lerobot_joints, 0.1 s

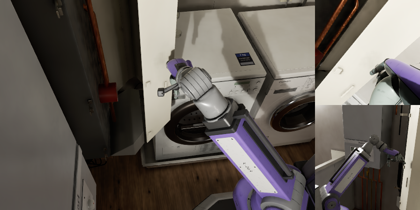R joints 35 135 11 -39 -93 31, 361 -362 1188, 1 -30 -95, 10 -95 30, 65, tips 15 -10 122, 16 103 118, 7 36 87, -9 31 78, -19 32 71. Torso joints 497. Camera 492 257 1850, -8 -62 -78, -99 13 0
{"j1.pos": 34.9, "j2.pos": 135.3, "j3.pos": 11.3, "j4.pos": -39.0, "j5.pos": -92.8, "j6.pos": 31.4, "grip.pos": 70, "thumb_x.pos": 15.0, "thumb_y.pos": -10.1, "thumb_z.pos": 121.9, "index_x.pos": 15.5, "index_y.pos": 103.3, "index_z.pos": 118.4, "middle_x.pos": 6.5, "middle_y.pos": 36.4, "middle_z.pos": 87.2, "ring_x.pos": -8.7, "ring_y.pos": 31.4, "ring_z.pos": 78.5, "little_x.pos": -18.6, "little_y.pos": 32.1, "little_z.pos": 71.0, "t1.pos": 496.8}

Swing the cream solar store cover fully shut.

{"j1.pos": 43.9, "j2.pos": 136.3, "j3.pos": 11.1, "j4.pos": -33.1, "j5.pos": -91.0, "j6.pos": 25.3, "grip.pos": 70, "thumb_x.pos": 14.8, "thumb_y.pos": -9.7, "thumb_z.pos": 122.0, "index_x.pos": 16.3, "index_y.pos": 103.2, "index_z.pos": 118.5, "middle_x.pos": 6.4, "middle_y.pos": 36.5, "middle_z.pos": 87.9, "ring_x.pos": -9.2, "ring_y.pos": 31.8, "ring_z.pos": 78.9, "little_x.pos": -18.0, "little_y.pos": 32.2, "little_z.pos": 71.0, "t1.pos": 496.8}
